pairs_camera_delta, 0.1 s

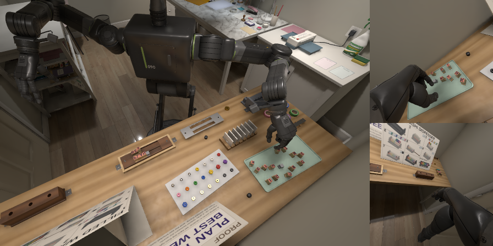R -547 -132 657, 0 59 81, -15 80 -58, 96, tips 15 -12 123, 21 106 124, 4 106 125, -13 107 122, -28 104 102. L 356 83 669, 3 64 77, -47 -67 57, 10, tips 15 -29 124, 15 -65 126, 6 -43 74, -10 -40 66, -22 -39 60. Base. Camera 694, 0 -59 -81

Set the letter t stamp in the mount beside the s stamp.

R: position x=+0 y=+1 z=+0 thumb thumb_x=+0 thumb_y=+0 thumb_z=+0 index index_x=+0 index_y=+0 index_z=+0 ring ring_x=+0 ring_y=+0 ring_z=+0 | L: position x=+66 y=-2 z=+18 rotation rx=+0.6 ry=+0.0 rz=+0.0 grip=+1 thumb thumb_x=+0 thumb_y=+0 thumb_z=+0 index index_x=+0 index_y=+0 index_z=+0 middle middle_x=+0 middle_y=+0 middle_z=+0 ring ring_x=+0 ring_y=-1 ring_z=+0 little little_x=+1 little_y=+0 little_z=-1 | base forward=+0 left=+0 turn_left=+0.0
